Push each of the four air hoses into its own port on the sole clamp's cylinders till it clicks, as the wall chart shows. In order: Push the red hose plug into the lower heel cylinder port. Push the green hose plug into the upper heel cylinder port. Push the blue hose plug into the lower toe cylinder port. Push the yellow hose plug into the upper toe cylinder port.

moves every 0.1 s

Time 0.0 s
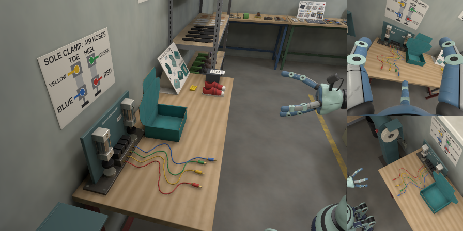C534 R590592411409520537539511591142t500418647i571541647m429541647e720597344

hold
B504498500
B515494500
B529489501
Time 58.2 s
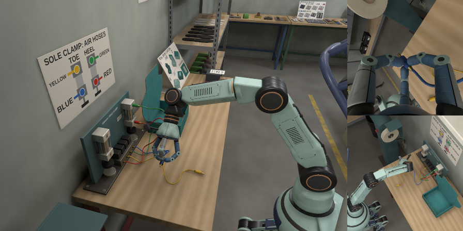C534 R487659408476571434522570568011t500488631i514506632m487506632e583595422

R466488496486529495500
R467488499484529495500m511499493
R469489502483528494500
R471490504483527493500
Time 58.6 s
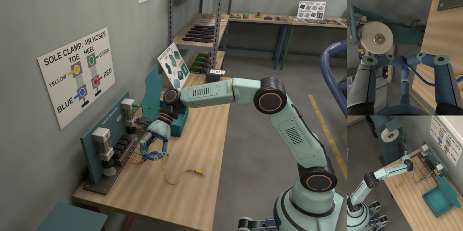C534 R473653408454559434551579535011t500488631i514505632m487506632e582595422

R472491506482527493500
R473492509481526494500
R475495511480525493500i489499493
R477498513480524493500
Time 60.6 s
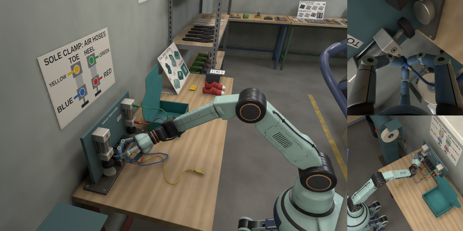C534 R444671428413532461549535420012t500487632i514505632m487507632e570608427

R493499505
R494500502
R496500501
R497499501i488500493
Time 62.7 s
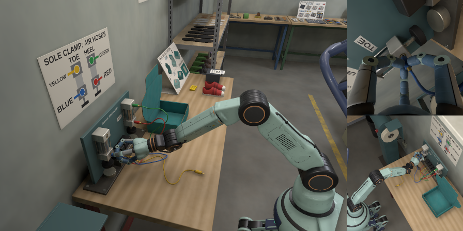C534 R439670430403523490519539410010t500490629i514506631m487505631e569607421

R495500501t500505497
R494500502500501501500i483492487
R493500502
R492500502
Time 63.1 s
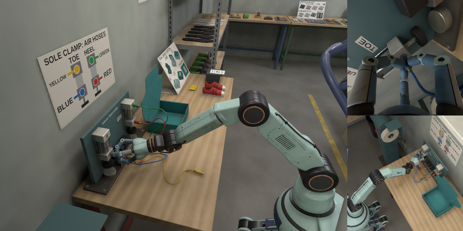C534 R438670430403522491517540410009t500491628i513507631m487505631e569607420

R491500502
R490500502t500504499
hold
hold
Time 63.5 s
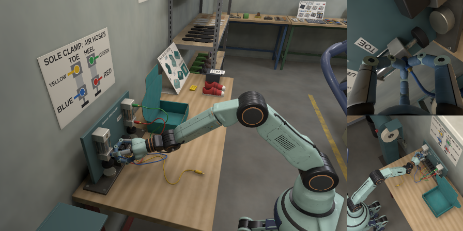C534 R437670431403522491517540410009t500492627i513507631m487506631e568608421

R496499500t500503500m518493487
R499499500
R501499499
R502499499
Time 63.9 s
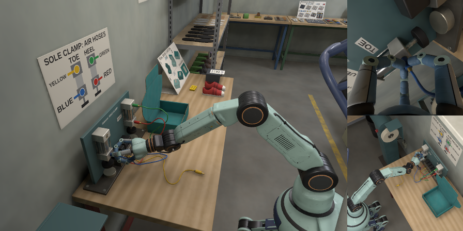C534 R437670431403522491517540410009t500491627i513507632m487505632e568608421

Ri482492486m518494486
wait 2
Rt500502499i490496493m510497493
R500499499t500500499i499500500m501500500
Rt500498500i502501500m498501500
Rt500495500i504502500m496502500
Rt500490502i507505500m492506500
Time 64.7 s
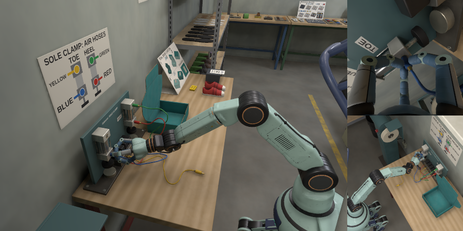C534 R437670430403522491517540410015t500488628i517507632m485506632e569607420

Rt500490503i507506500
Rt500492503i504505500m496504500
Rt500495502i501502500m499502500
Rt500497502i499500500
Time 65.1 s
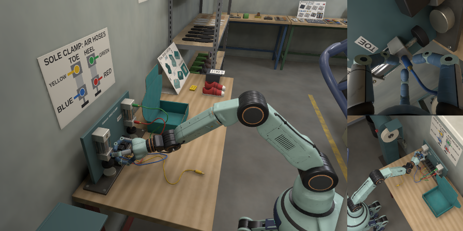C534 R437670430403522491517540410030t500477632i521512632m480511632e569607420

Rm500501500
R501500500
R502500500
R505499501t500499500m499501500
R509498503
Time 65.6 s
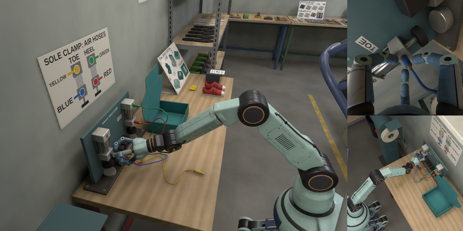C534 R438670430403522491517540410031t500477633i521512632m479512632e569607420

R513496506t500498500i501501500
R516493510t500499500
R516489513
R516483513
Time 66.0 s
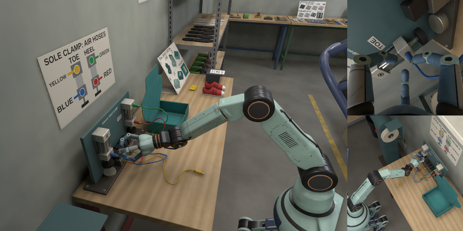C534 R445667434403522491517540410033t500475633i521513632m479512632e574602422

R511476507501499500500
R504469499504497501500
R498461490509494502500
R497452483513490504500
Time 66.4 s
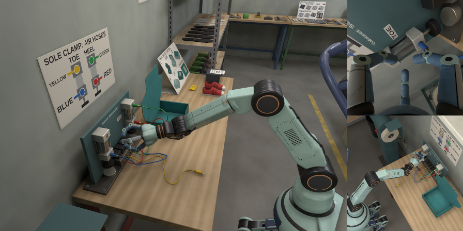C534 R447653434403521488520546414033t500475633i522513632m479512632e580596421

R497449477517486506500
R498453471521482507500
R500463467524479508500
R503475467524479509500
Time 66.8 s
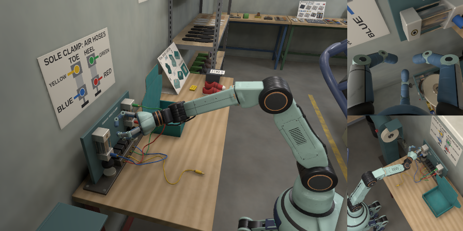C534 R446634421406518470534571439033t500475633i522513632m479512632e584593419

R505483467524478509500
R508490468523477509500
R511496469522477509500
R514501470522477509500
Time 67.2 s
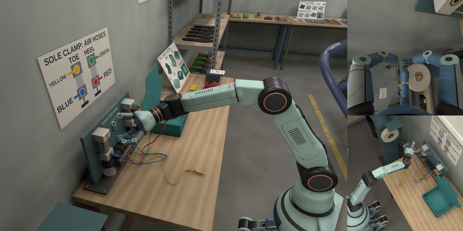C534 R449628408416520450537590475033t500475633i522513632m479512632e583594419

R517506473521476509500
R519509476521475509500
R521513480520474509500
R524515482519474508500
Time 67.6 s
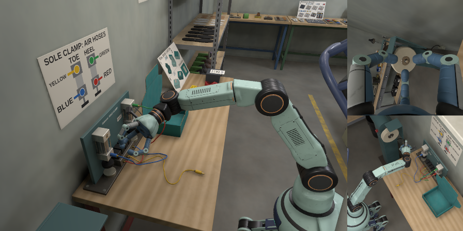C534 R459632395437531429523595522033t500475633i522513632m479512632e581595419

R527517487519474508500
R530520492518472507500
R532522497517472506500
R532523502517472506500
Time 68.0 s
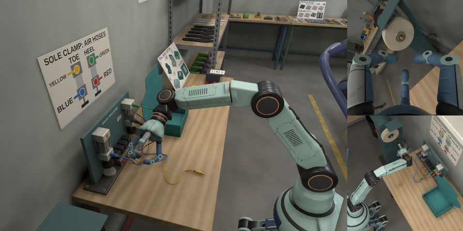C534 R472641391463547420497586551033t500475633i522513632m479512632e579598420

R535524507516471505500
R536525513515470504500
R538527520515469502500
R539526526515469501500
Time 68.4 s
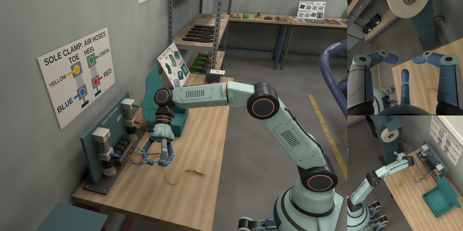C534 R486650395490562422470572562033t500475633i522513632m479512632e576600421

R539526531514469500500
R538526536512469498500
R537527540512469496500
R534527543511471494500
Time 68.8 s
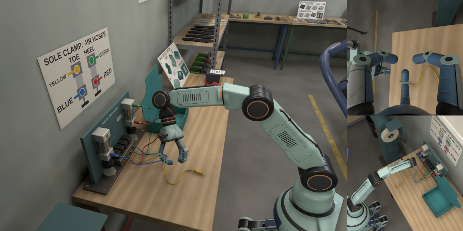C534 R506664412526577442440560553033t500475633i522513632m479512632e573604423

R531530543510474493500
R528536542508476493500
R523540537507480493500
R518542530506485494500
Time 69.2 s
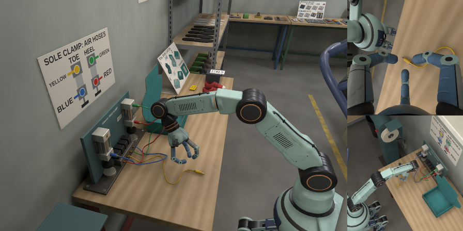C534 R519679430549580465430560538033t500475633i522513632m479512632e569609426

R512539521504489495500
R508533514503492497500
R504523508502495498500
R502510503
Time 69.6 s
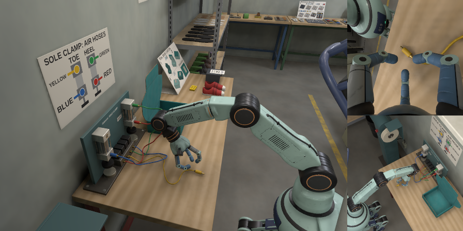C534 R523692437557578474429562532033t500475633i522513632m479512632e565614427

hold
R500500499
hold
hold
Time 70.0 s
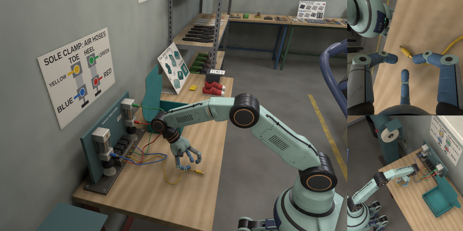C534 R524693437557578475429563531033t500475633i522513632m479512632e565614427

R505505498t500503500i497498500m503498500
R509509495500500501500t500503499i498498499m503498499
R511511494t500503500i498498500m502499500
R510511495500499501500t500502499i498499499m502499499
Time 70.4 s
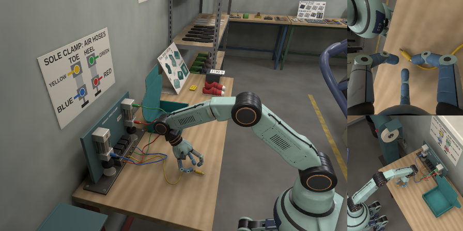C534 R527696435557578475428562532028t500478632i520511632m481511632e567612426

R508511496t500499500i500501500m500500501
R506511497t500501499i498499499m503498499
R504509499t500499501i500500501m500500501
R502508499t500502499i497498499m503499498
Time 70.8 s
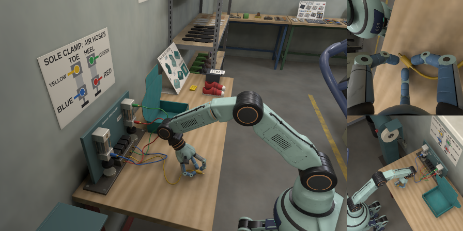C534 R530701434557579475428562531026t500479632i518511632m483510632e567611426

R500505500t500500501i500500501m499501501
R500502500t500504501i497498501m504498501
R500502500t500504501i497499501m503498501
R500503500t500505500i496499500m504498500
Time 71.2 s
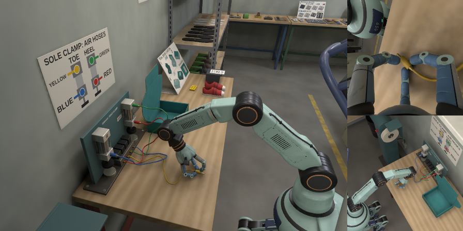C534 R530702434556579475427561531020t500482633i517508632m485509633e567611426

Rt500504500i495499500m505498500
R501503500t500504500i495499500m505498500
Rt500504500i498501500m500501500
Rt500501499i498500499m502499498
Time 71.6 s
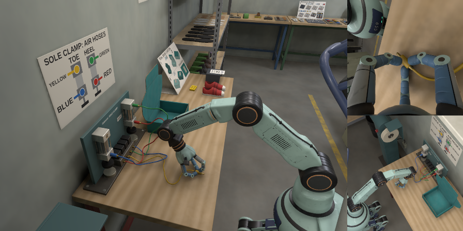C534 R530702434556579475427561531014t500485633i514507633m487507633e567611426

Rt500502498i496499497m505498496
hold
R501502500
hold
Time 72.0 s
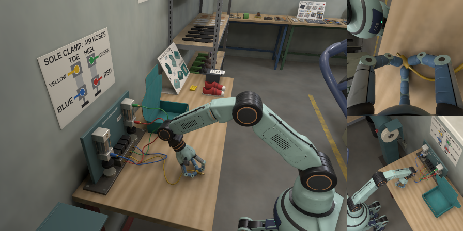C534 R530702434556579475427561531013t500486631i514506632m487506632e567611426

R500501500
R500500500
R501498500
R501495500i495499498
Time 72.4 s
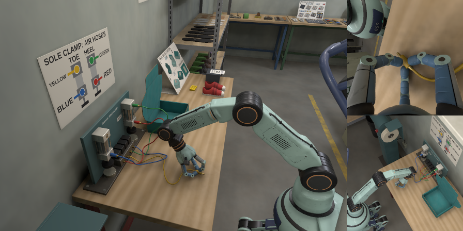C534 R530702434556579475428562531012t500486631i514506632m487506632e567611426

R500492500t500500501
R499489500i495499497
R500489500
R500490500
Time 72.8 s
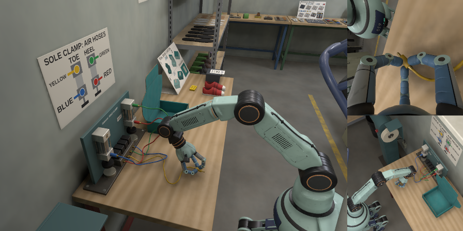C534 R530698434556579475427561531012t500486632i514506632m487506632e568609426

R500494500m505500497
R500498500
hold
hold
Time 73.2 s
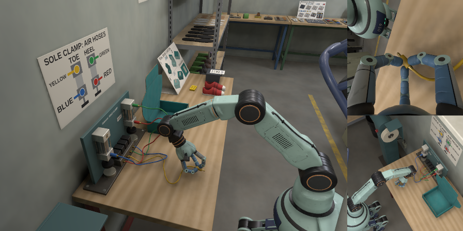C534 R530696434556579475428562531013t500486632i514506632m487506632e569609426

R497485497501503501500t500502499i492498495m507498496
R493469493501506502500t500503498i490497494m509497495
R488457487502512503500m509497494
R483452481502517504500m510497494
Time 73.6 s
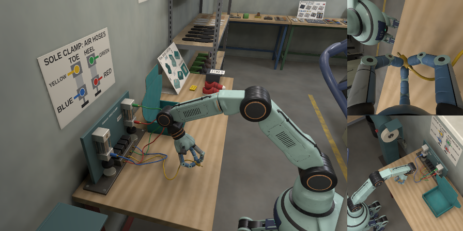C534 R525682430550581470430558542011t500488630i514506632m487506632e572605424

R476454476502523505500
R471461472501528505500t500501500i490497493
R467469471500531504500m510498494
R465475472499532504500
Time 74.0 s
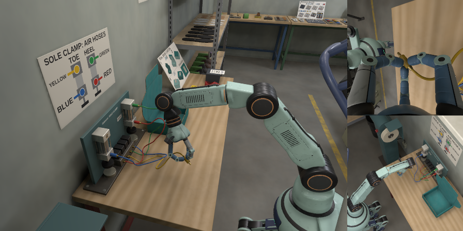C534 R512666417529585456450553569011t500488630i514506632m487506632e576600422

R464479475498533503500
R464479477496534502500i489497493
R464480480494534501500m511499494
R465481483493533500500t500500501
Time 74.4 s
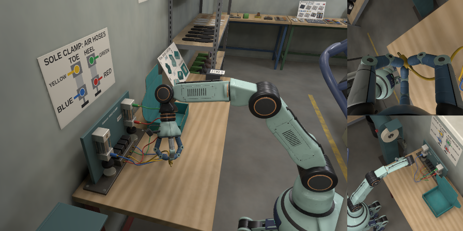C534 R497658408506583444483556581011t500488630i514506632m488506632e577599421

R466481486492532499500
R466480489491532498500
R466480492490532497500
R468480495488531497500m511499493
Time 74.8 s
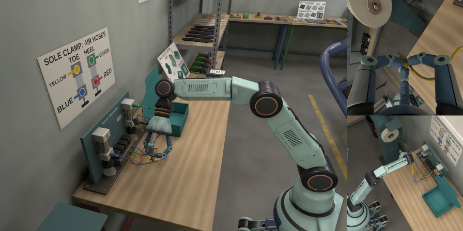C534 R480647403478574437527567569011t500488631i514506632m488506632e578598420

R469480498487531496500
R470480501486530496500
R471480504484529496500
R473480507484528496500
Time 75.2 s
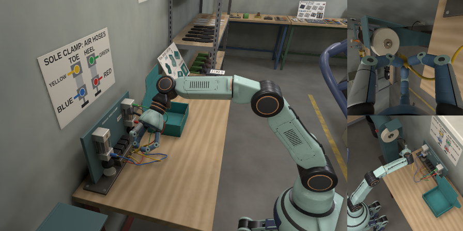C534 R467638404455563437556575535011t500488631i514506632m488506632e579597420

R475481510483528495500
R477483512481527495500
R478485515480526495500i489498492
R479486517480526494500t500499501
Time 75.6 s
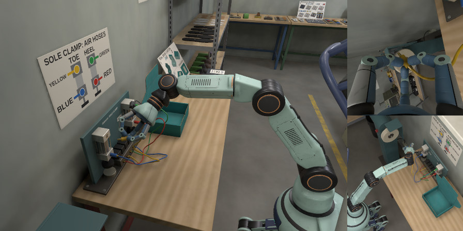C534 R456630410435550442567573488011t500488631i514506632m488506632e580596421

R481490518479525495500m511499493
R483495520478524495500
R485503522477523495500
R486512522477522495500
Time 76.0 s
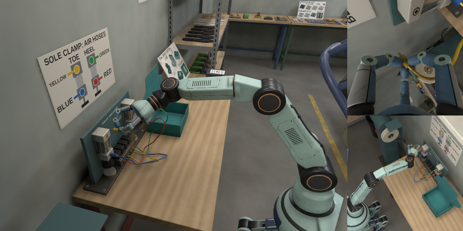C534 R450628418422539452562558447012t500487631i514506632m488506632e581596422

R489525520479519496500
R492536518482516497500
R495535513488511498500
R497529508492507499500
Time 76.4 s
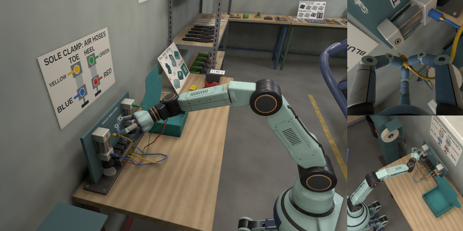C534 R445643426413531462548536420012t500487632i514506632m488506632e579598423

R499516504
Ri488498492
hold
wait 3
R500499499
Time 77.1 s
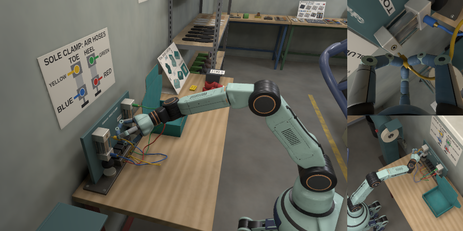C534 R445645427412531463547535419012t500487632i514506632m488506632e579598424

hold
R500500499
hold
hold
R494501503
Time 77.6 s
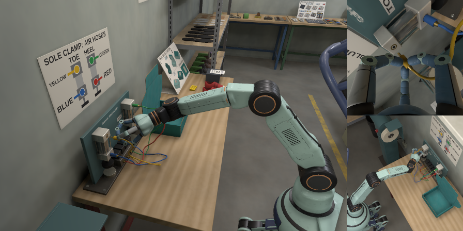C534 R445645427412531463547535419012t500487632i514506632m488506632e579598423

R490501506
R491501505
R494500502i488499492
R496500501
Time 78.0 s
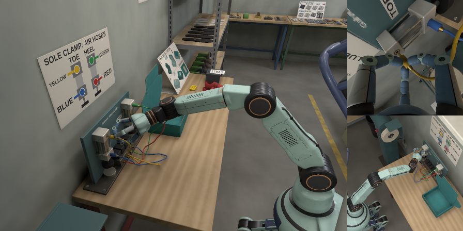C534 R442645428412531463547535419012t500487632i514506632m488506632e576601425

R496500501
R496500501500501500500
R497499501500502500500
R498499500500505501500
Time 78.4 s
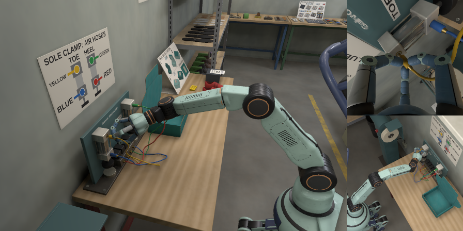C534 R440645429412531464546535418012t500487632i514506631m488507632e575602425

R497499500500508503500
R497499500501510505500t500504496i491496495m508496494
R498499500501512506500t500504497
R498500500502513506500
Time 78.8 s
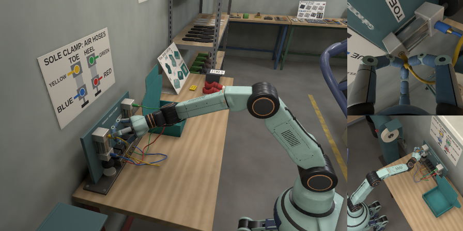C534 R439645429406525477531538413010t500489629i514507631m487505631e577599421

R498500500502511506500
R498501501501507503500m509497495
hold
R499500501
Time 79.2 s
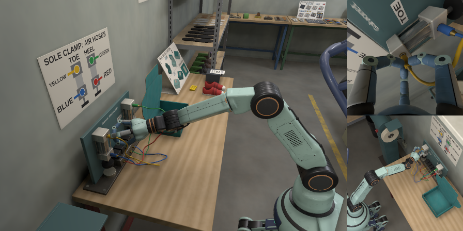C534 R439645429403521488520541411010t500490629i514507631m487505631e578598419

Ri490496495m510497495
Rt500503499i488495494m512496494
Rt500507496i483492489m517493489
R498500501t500508495i482491487m518492487
R497500501500500501500t500509494i481491486
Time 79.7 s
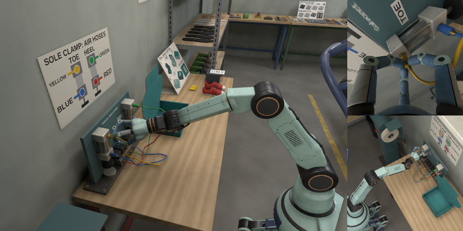C534 R439645429403521488520541411009t500491629i514506632m488505632e578598419

R496500501500501501500
R494500501500502501500m519492486
R493500502t500507496
R492500502
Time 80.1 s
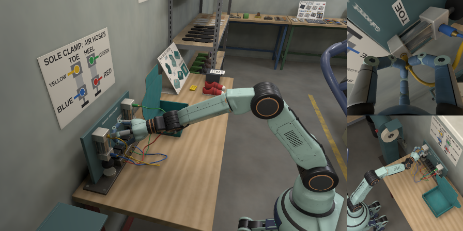C534 R439645430403520490518541411008t500493628i514508632m487505632e578598419

R490500502
R489501502
R489501502
R490500502
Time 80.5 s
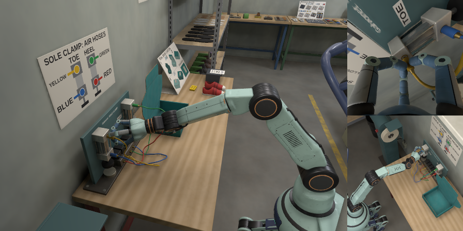C534 R437645431403520490518541411005t500496624i514510633m489501631e576599419

Rt500501502i481487485m518497488
R495499498t500501502i483487486m516497489
hold
Rt500501501i487490490m512497492
